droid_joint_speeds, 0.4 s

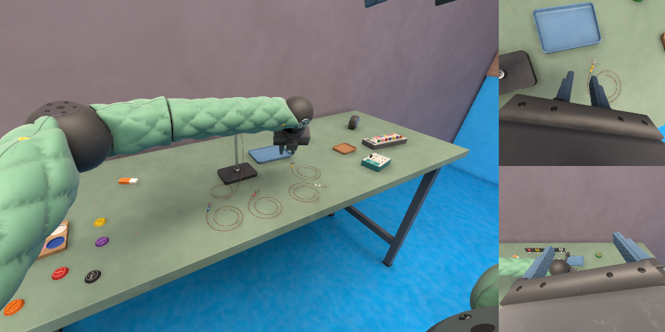R joints 31 77 34 133 -109 88 20, 495 -540 1377, 98 -6 -21, 0 -97 26, 110. L joints 99 -16 -96 75 -110 70 68, 721 -496 943, 47 -26 -84, -47 -88 1, 30. Torso joints 538. Camera 140 -50 1320, 76 -39 -52, -46 -89 0

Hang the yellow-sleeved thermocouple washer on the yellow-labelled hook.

[0.00, 0.01, 0.00, 0.00, 0.00, 0.00, 0.01, 0.00, -0.11, -0.08, -0.07, -0.11, -0.15, -0.29, -0.24, 0.73, 0.000]
